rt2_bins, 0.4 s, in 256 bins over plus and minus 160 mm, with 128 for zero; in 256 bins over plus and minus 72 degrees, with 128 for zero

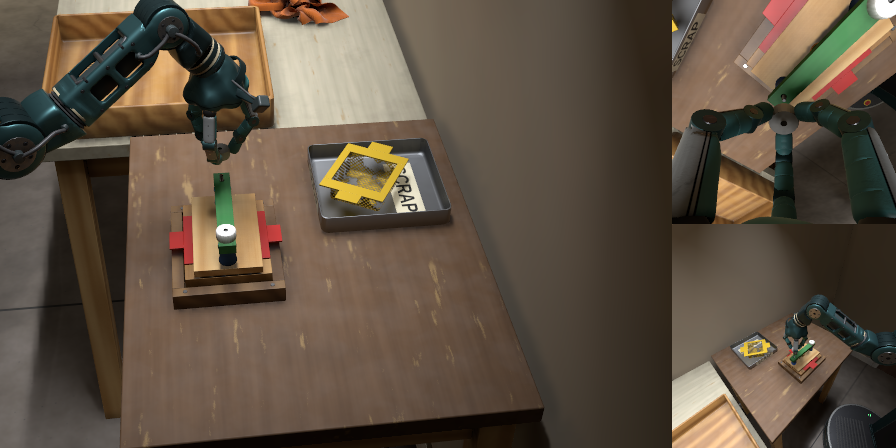R 567 -82 166, 0 0 -100, -94 35 0, 24, tips 0 -20 151, 18 10 152, -17 10 152. Base. Camera -142 -1124 1061, 52 56 -64, 75 -66 2

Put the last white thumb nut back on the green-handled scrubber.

0 128 128 108 128 128 128 239 128 128 128 128 128 128 128 128 128 128 128 128
